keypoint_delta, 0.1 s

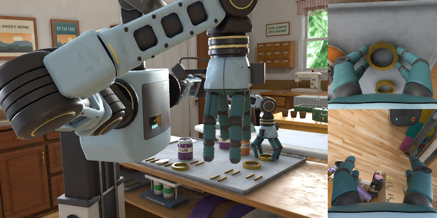R 98 130 514, 0 100 0, 35 0 94, 112, tips 19 -66 131, 19 66 131, -19 66 131, -19 -66 131. L 429 420 1400, 0 100 0, 67 0 -74, 58, tips 19 37 131, 19 -37 131, -19 -38 131, -19 37 131. Base. Camera 445, -1 14 99, 100 4 0

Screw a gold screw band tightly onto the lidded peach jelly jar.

Rt500500500i500500500m500500500r500500500 L500500500488500514512500486t500472492i500541485m500542485r500459485 B500500500
